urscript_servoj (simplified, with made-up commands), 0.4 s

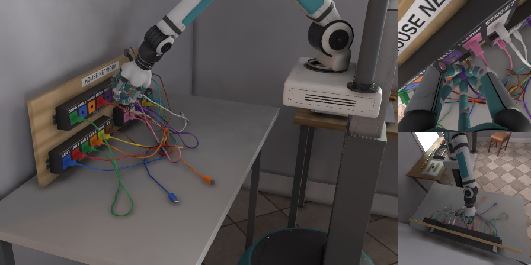R joints -30 38 97 -47 22 -110, 684 282 185, 55 -1 -84, -84 0 -55, 14, tips 0 -22 146, 13 -3 146, 9 7 142, -8 7 142, -12 -3 145. Torso joints 731. Base. Camera -5 1532 707, 29 -86 -41, -94 -33 3
servoj([-0.5253, 0.6553, 1.6959, -0.8131, 0.3920, -1.9120])
rq_move(233)
set_thumb([0.000, -0.022, 0.146])
set_index([0.013, -0.003, 0.146])
set_middle([0.009, 0.007, 0.142])
set_ring([-0.008, 0.007, 0.142])
set_little([-0.012, -0.003, 0.145])
set_torso([0.731])
set_base([0.000, 0.000, 0.0000])

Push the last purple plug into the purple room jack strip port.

servoj([-0.5174, 0.6653, 1.6940, -0.8874, 0.3632, -1.8541])
rq_move(224)
set_thumb([0.000, 0.008, 0.125])
set_index([-0.027, 0.008, 0.108])
set_middle([-0.013, -0.018, 0.114])
set_ring([0.014, -0.019, 0.113])
set_little([0.026, 0.008, 0.109])
set_base([0.000, 0.000, -0.0001])
